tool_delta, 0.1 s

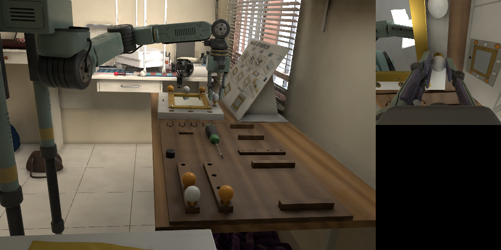R 122 294 1207, 0 100 0, 100 0 7, 27. Base. Camera 366, 2 33 94, 100 -5 0

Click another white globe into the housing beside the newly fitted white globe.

R500500507500500500473
